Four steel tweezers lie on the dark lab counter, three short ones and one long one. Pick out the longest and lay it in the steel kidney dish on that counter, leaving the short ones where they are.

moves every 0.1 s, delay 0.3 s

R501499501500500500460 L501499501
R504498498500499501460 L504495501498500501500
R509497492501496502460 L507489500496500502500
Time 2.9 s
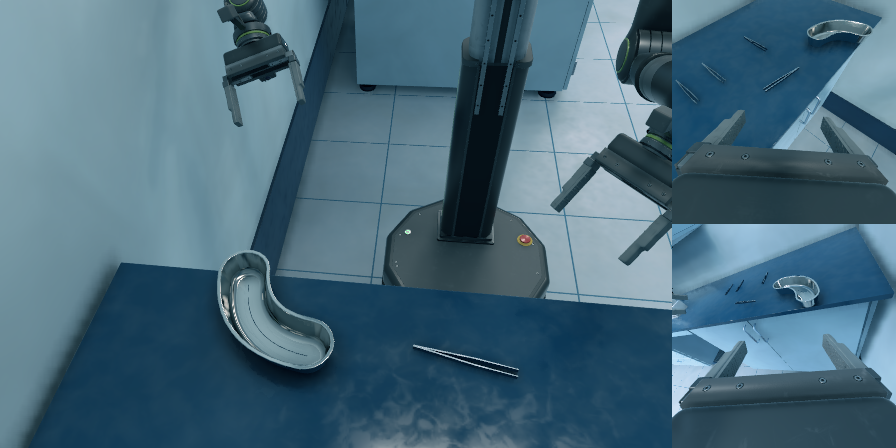C548 R467645448520545413404529493110e457583559 L581646375436565460453508588110e632636463

R512497488501495502500 L510486500495500502500
R514497486501495503460 L511484499494500503500
R517496482502494503460 L513481499493500504500
R518496479502494503464 L513478499493500504500
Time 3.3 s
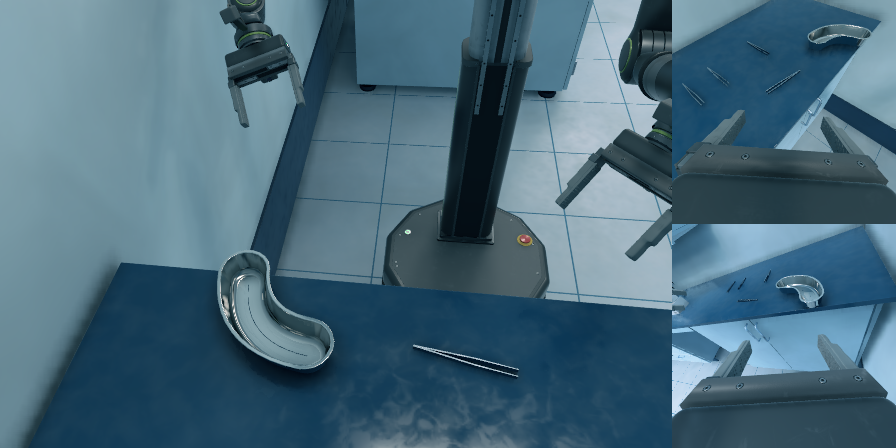C548 R469645446522546414404527490089e457584558 L583643374435563457453510587110e634637464

R519497477502494504500 L514478499493500503500
R524496472502492505500 L513478499492500503500
R529494465503490505500 L512480500492500504500
R532493461503489506500 L508488500
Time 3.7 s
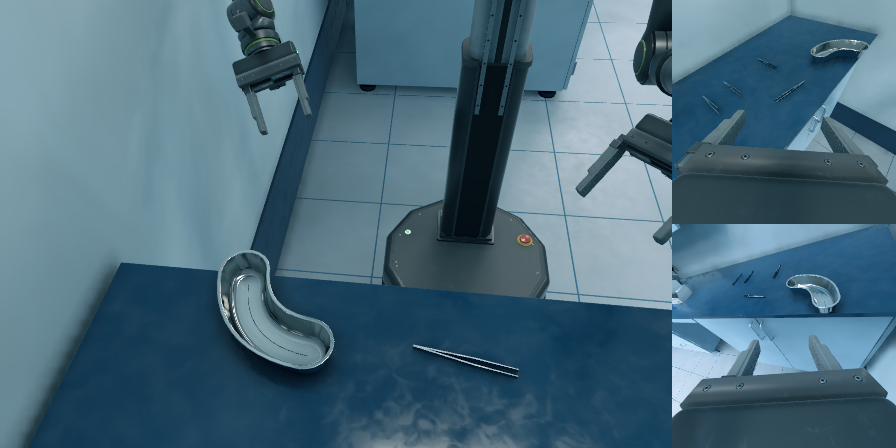C548 R477643436528550418404523481059e459595551 L589634373432554451452518586110e642637464

R533493461503489506500 L504496500
R532494462503489506500
R532494462503488506500
R532494462503488506500 L501499502
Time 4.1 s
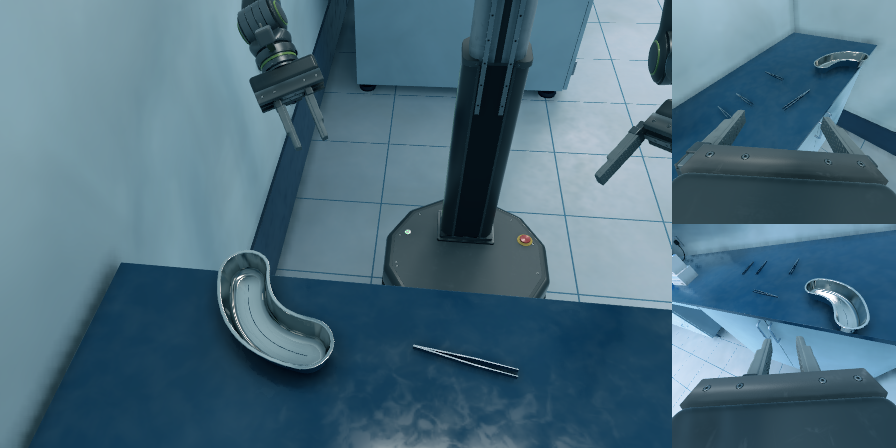C548 R488641421535555424407516468034e463609538 L592628373430548447451522584110e647637464

R532494462503489506500
R533494462503489506500
R533494463503489506500
R532493463503489506500
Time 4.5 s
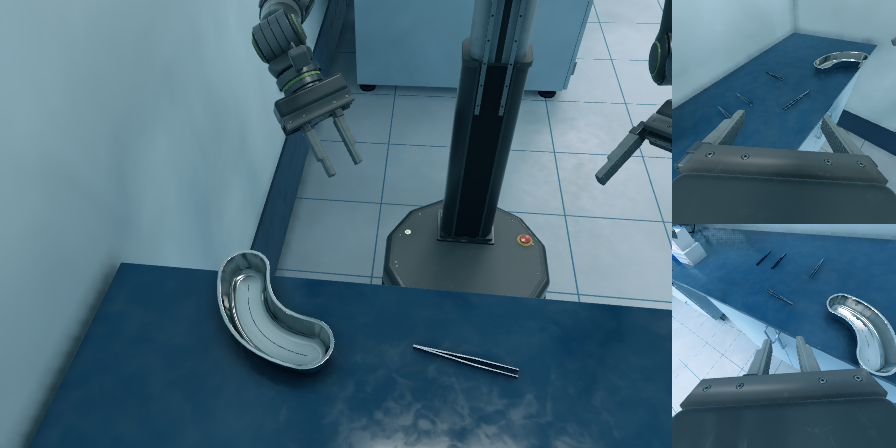C548 R502639403542562434412510453034e474625513 L592628373430548447451522584110e647637464

R531493462503489506500
R531494462503489506500
R531494462503489506500
R531493463503489506500
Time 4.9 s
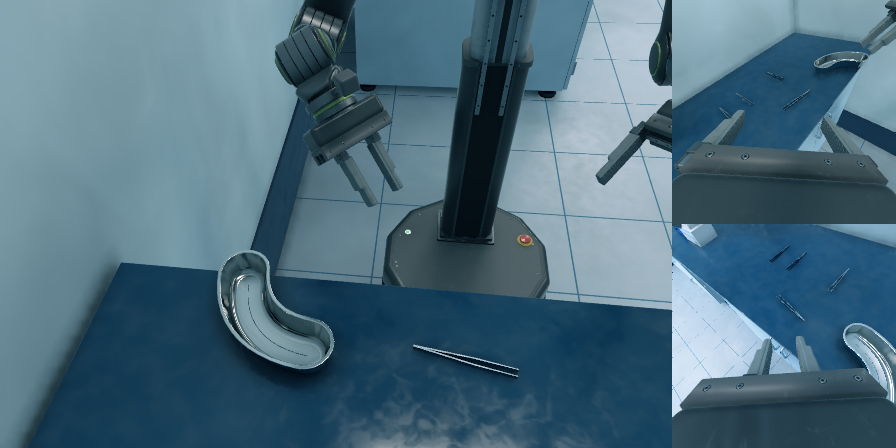C548 R515637385547569445421505439034e489630486 L592628373430548447451522584110e647637464

R530493463503489506500
R530493463503489506500
R530493463502489506500
R527494466502490506500
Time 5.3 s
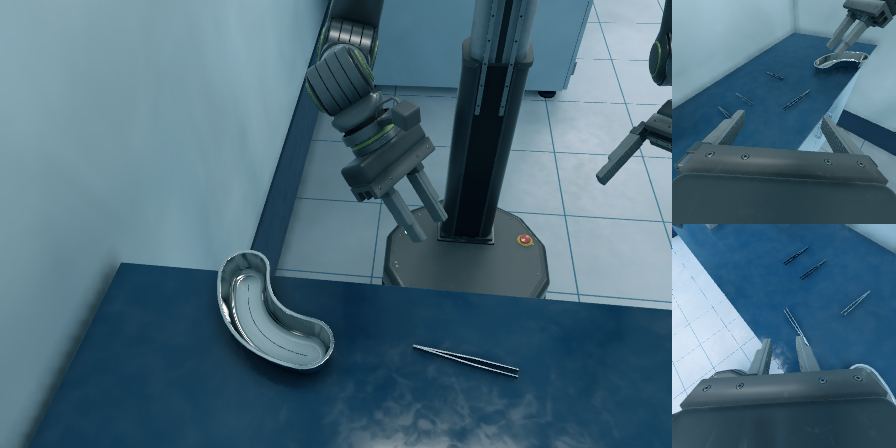C548 R530634365549576459434502425034e505621456 L592629373430548447451522584110e647637465

R523495471502490505500
R517495479501492504500
R510496486501495503500 L500499502499500500500
R505498494500498502500
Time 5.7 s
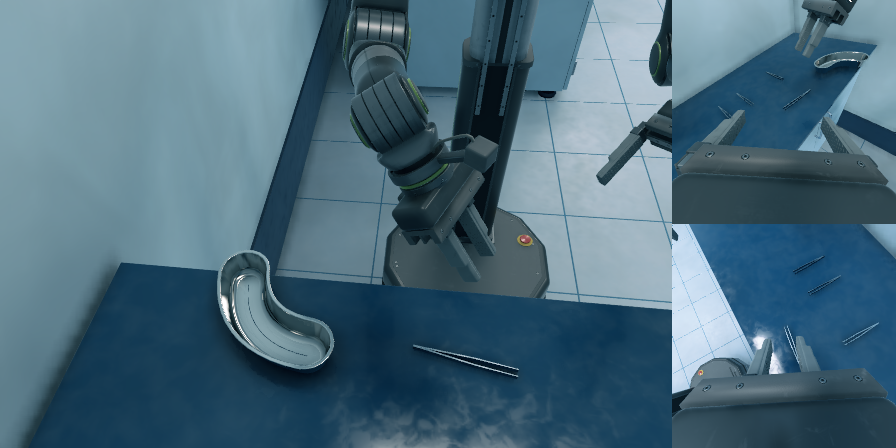C548 R541632351549582469446501416034e513609441 L592629373430548447451522584110e647637465

R501498500
R499499502500500500500
L499499501
hold
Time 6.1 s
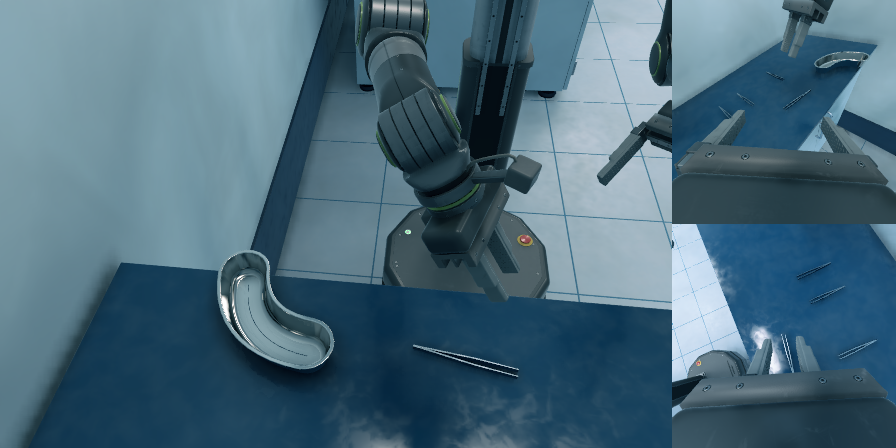C548 R546632345548584474452500412034e518597433 L593629373430547447451522584110e647637465

hold
hold
R500498503 L500498502
R499498504
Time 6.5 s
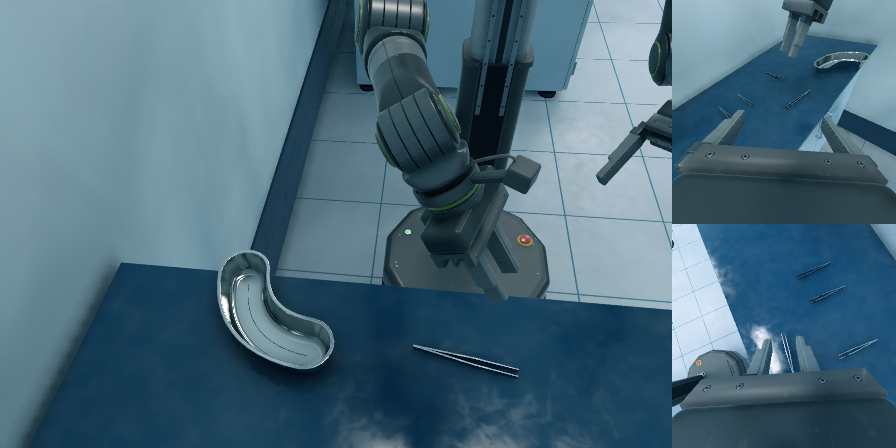C548 R545632345548584474452500412034e518597432 L592629373430547447451522584110e647637465

hold
hold
hold
R501500502 L500500501
R501504502e501501498 L500504502e500504497
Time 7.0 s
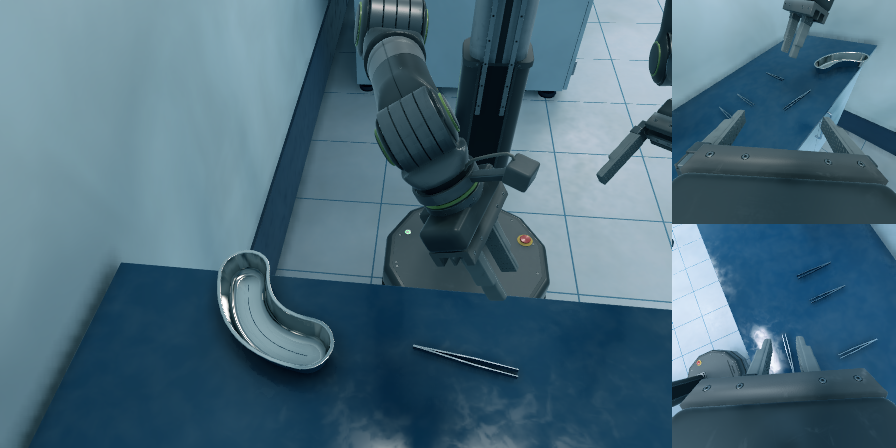C548 R545631345548584474452500412034e518597433 L592628373430547447451522584110e647637465

R500510502e500507497 L500510502e500511497
R499516502e500513497 L500516501e500517496
R499520502e500516498 L499521501e500519497
R500524502e501518498 L499525501e499520500
R500524502e501517498 L500524501e500520499
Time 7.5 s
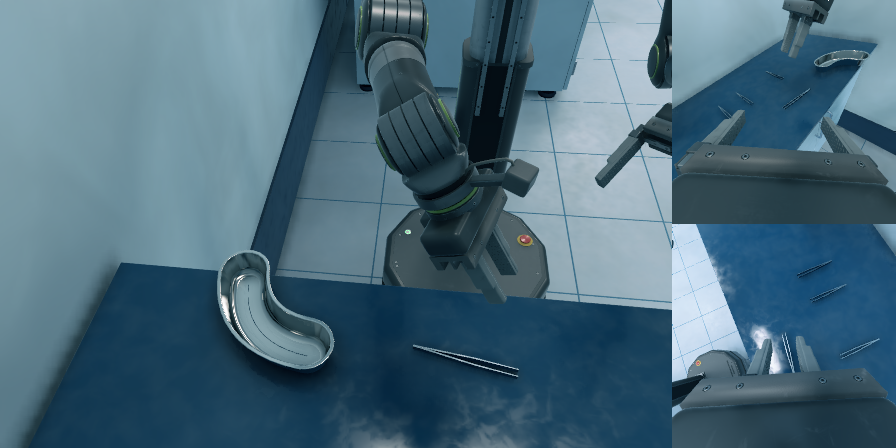C548 R545635345548584474452500412034e518602433 L592632373430547447451522584110e647642465

R500521502e501516498 L500520502e500520497
R500518502e500516497 L500518502e500519497
R500518502e500516497 L500519501e500519497
R500519502e500516497 L500520501e500519497
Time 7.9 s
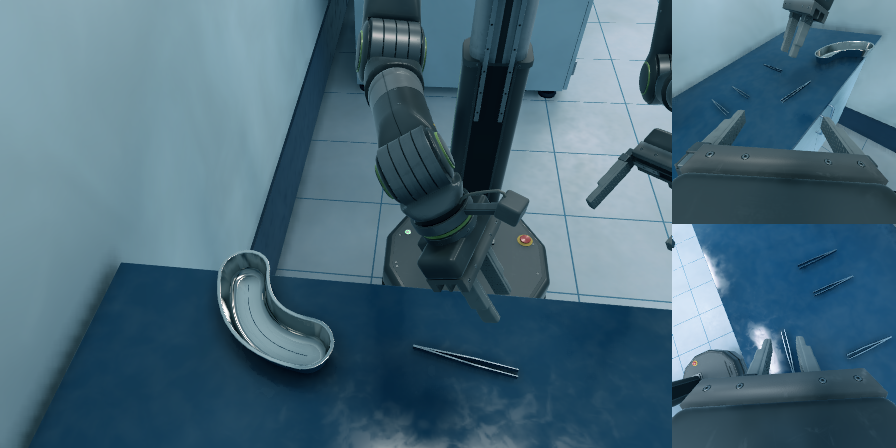C548 R545645345548584474452500412034e518609433 L592642373430547447451522584110e647649466

R500520501e500516497 L500520501e500519497
R500519501e500516497 L500519501e500519497
R500518502e500516498 L499518501e500519496
R500518502e500517498 L499518501e500519496
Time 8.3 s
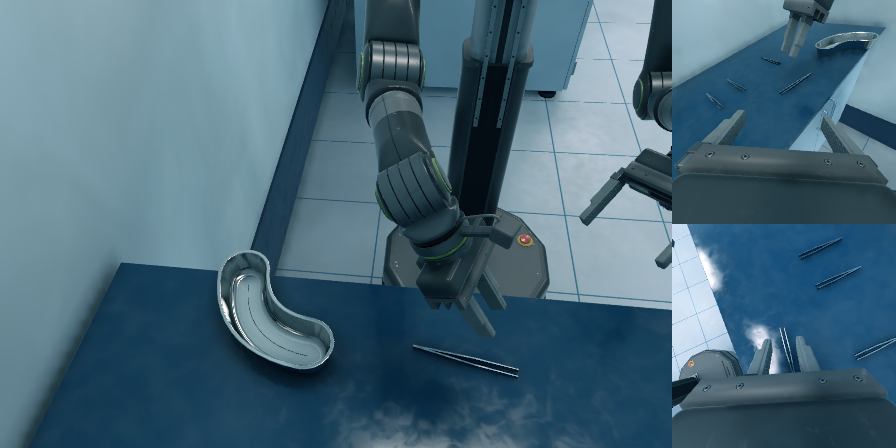C548 R545654345548584474452500412034e518618433 L592651373430547447451522584110e647658466

R500519502e500517498 L500519502e500520497
R500519502e500517498 L500519501e500520497
R500520502e500517498 L500520501e500520497
R500519502e500517498 L500519501e500520497
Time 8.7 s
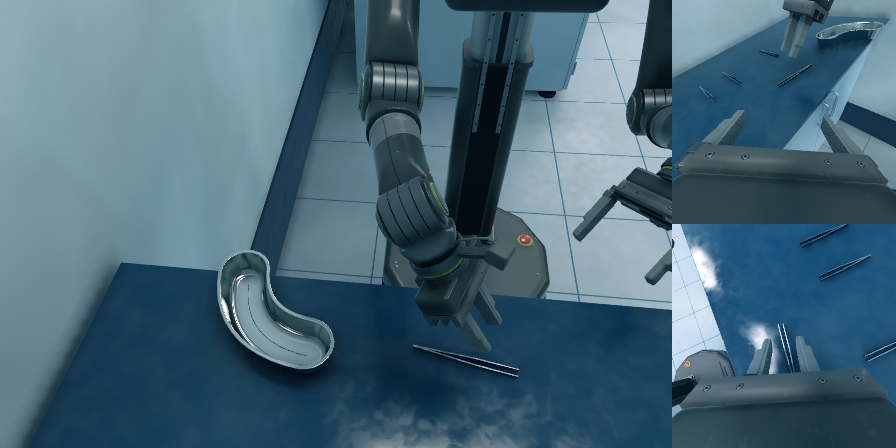C548 R545663345548584474452500412034e518627433 L592660373430547447451522584110e647667466

R500514502e500516497 L500514501e501519495
R500507502e500509497 L500508501e501513494
hold
hold
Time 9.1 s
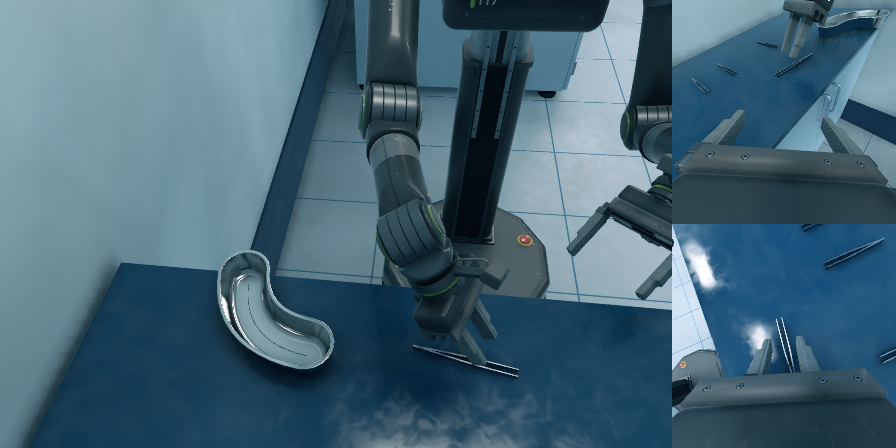C548 R545672345548584474452500412034e518636433 L592669373430547447451522584110e647676466

hold
hold
hold
R501506500
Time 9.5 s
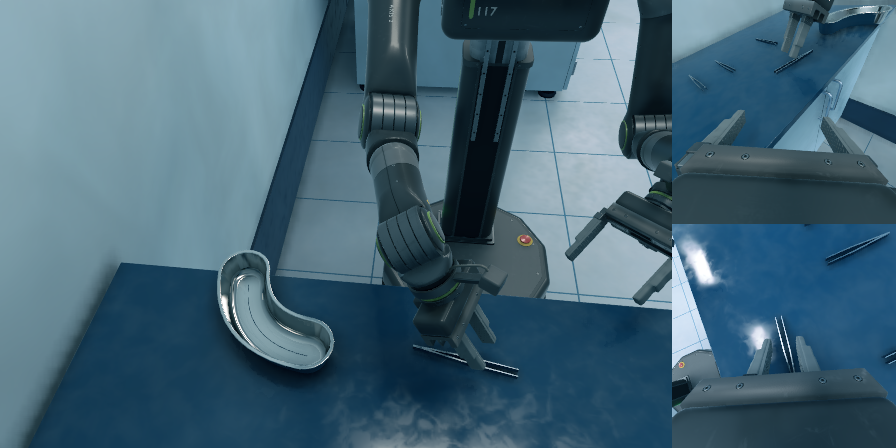C548 R545673345548584474452500412034e518640433 L592670373430547447451522584110e647680465

R501512499
R502513500
R502510501500500500466
R502508501
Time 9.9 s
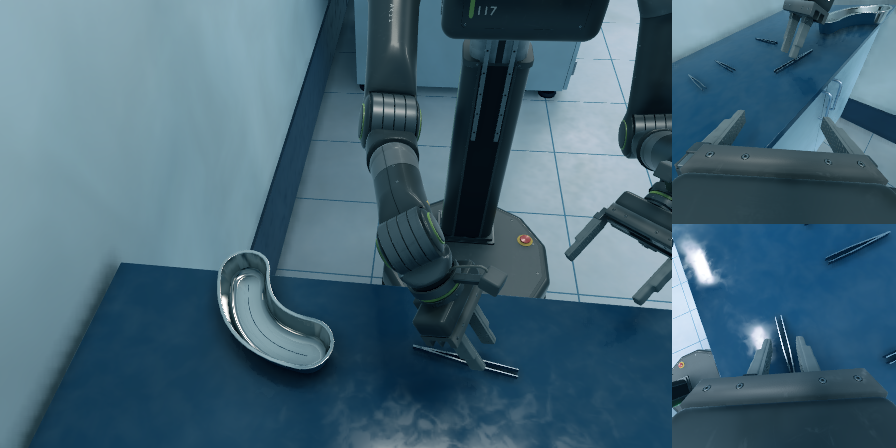C548 R545675345548584474452500412034e518640433 L592671373430547447451522584110e647680465

R501505501
hold
hold
hold
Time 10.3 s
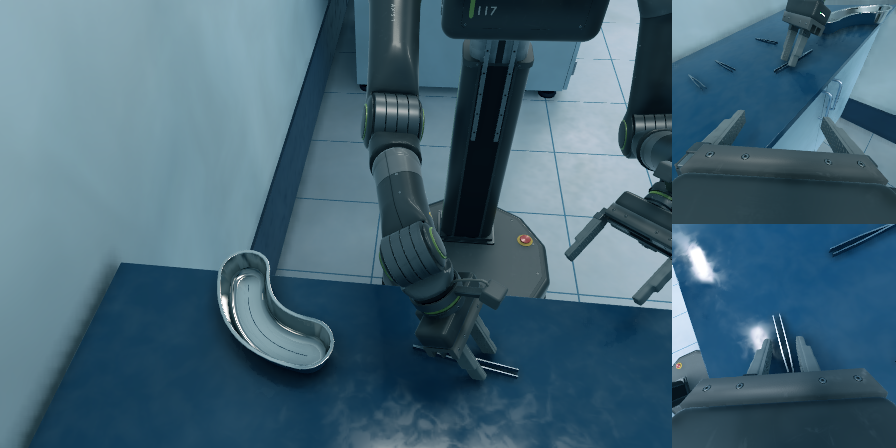C548 R546680344548584474452500412024e519639432 L592671373430547447451522584110e647680465

hold
hold
R498490502
R494480503499501500500
R486472505499502500500
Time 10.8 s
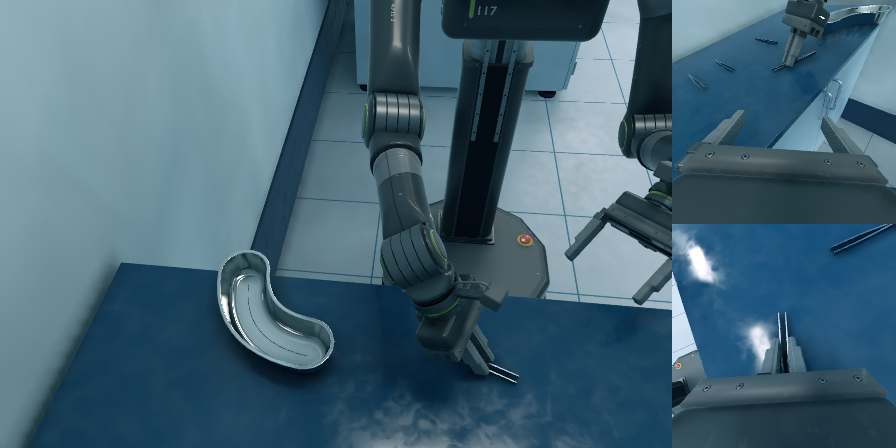C548 R546680344548584474452500412011e519639432 L592671373430547447451522584110e647680465

R477469507499504500500
R468469508499505500500
R461473510499506501500
R457479511500506501500
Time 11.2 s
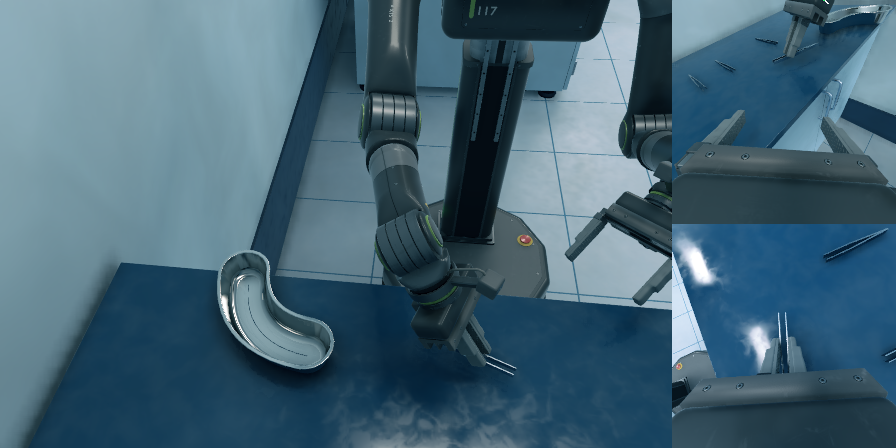C548 R543673345547584472450499413011e517640433 L593671373430547447451522584110e647680465

R455483512499506501500
R453487512499506501500
R452491511499507501500
R452493511499507501500
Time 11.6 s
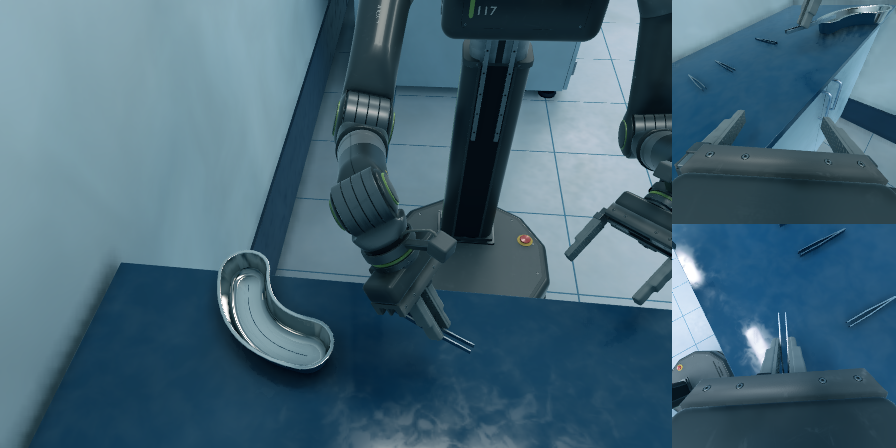C548 R527662349543584467443498418011e506641436 L592671373430547447451522584110e647680465

R452496512499506501500
R452499511499506501500
R452502510499506501500
R452505510499506501500
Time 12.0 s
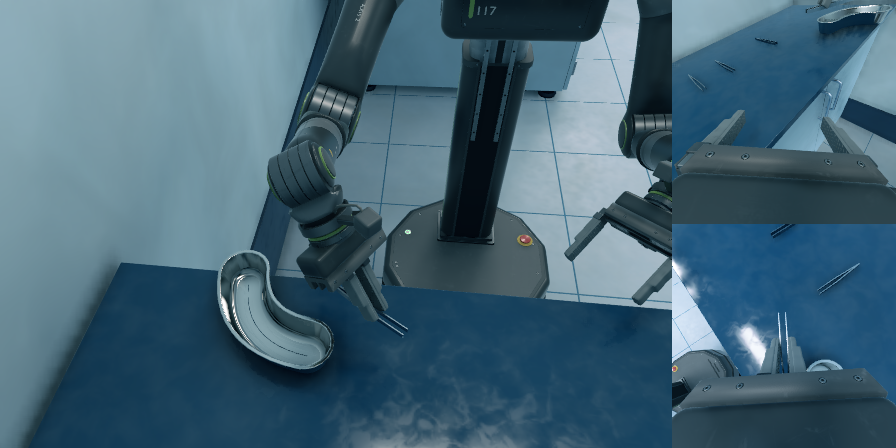C548 R506658354538584462435495424011e492641442 L592671373430547447451522584110e647680465

R454508510499507501500
R459510508499507501500
R466512506499506501500
R476512503499505501500 L501499501
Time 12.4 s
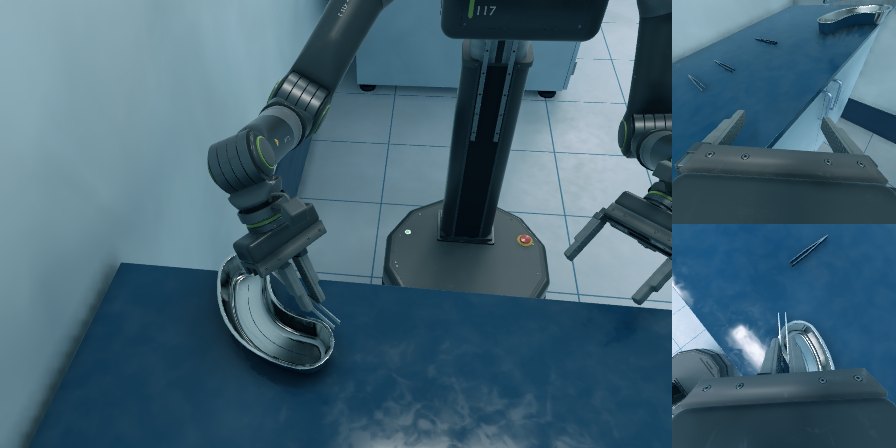C548 R484659358534584458428494431011e479640449 L592671373430547447451522584110e647680465

R486510501499503501500
R495506501499502501500
hold
hold
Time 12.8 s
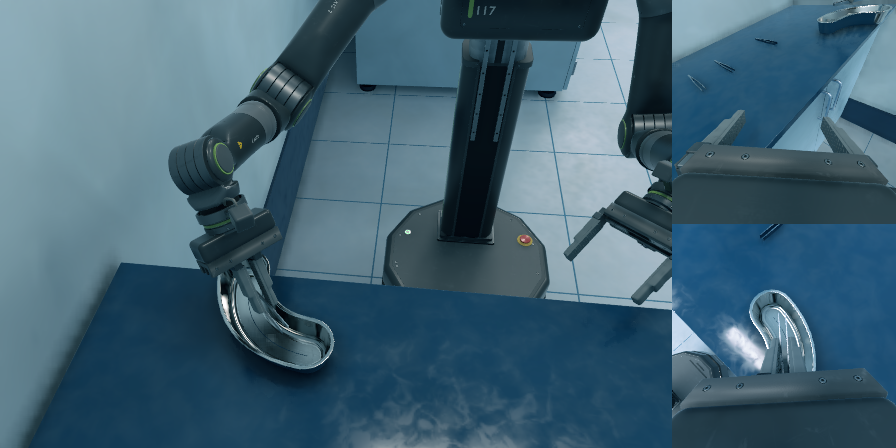C548 R469664361529584453422492438011e472639454 L592671373430547447451522584110e647680465

hold
hold
hold
R502498500
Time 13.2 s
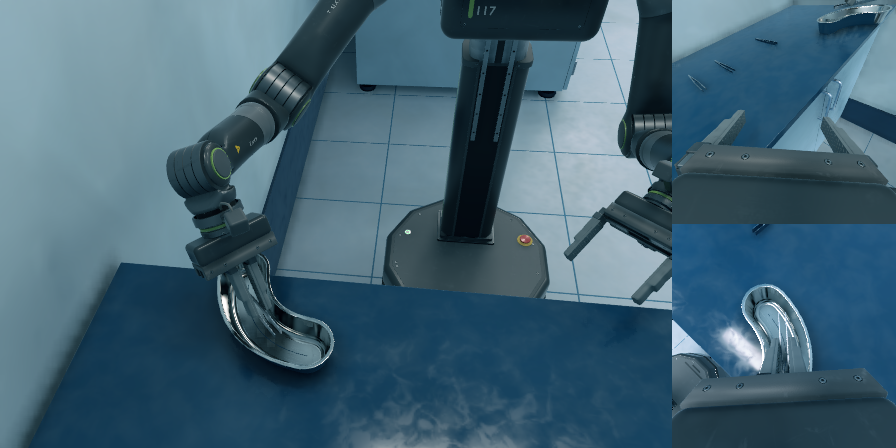C548 R467666361527583452421491439011e472640455 L592671373430547447451522584110e647680465

R503498500
hold
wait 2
R502508499
R503517496
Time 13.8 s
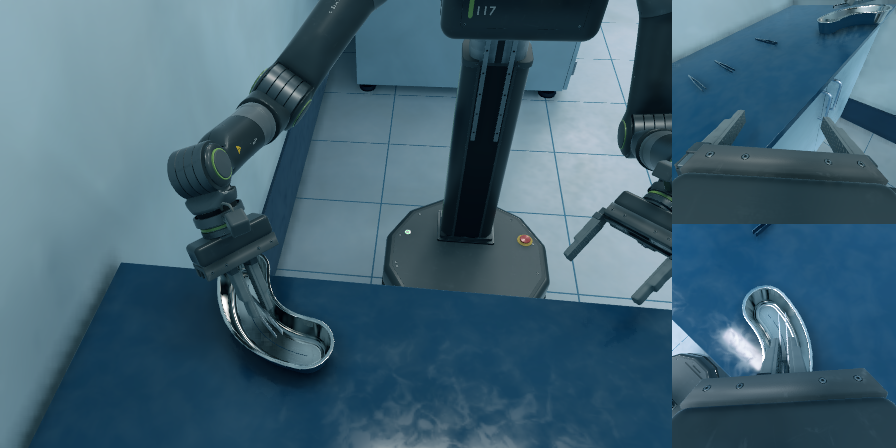C548 R468666360528583452421491439011e472640455 L592671373430547447451522584110e647680465

R505522495
R505522495
R504519496
R503513498500500500510
